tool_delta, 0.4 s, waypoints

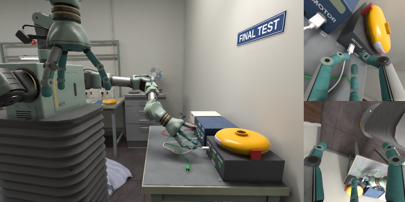R -197 35 401, 0 100 0, 19 0 98, 142, tips 0 -82 147, 71 41 147, -71 41 147. L 191 314 663, 79 53 -32, 49 -85 -20, 28, tips 0 22 147, 19 -11 146, -19 -11 146. Base. Camera 386, 0 18 98, 100 1 0

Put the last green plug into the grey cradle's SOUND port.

R500500500500500500500 L478493479503447533499t500499500i499501500m500500500
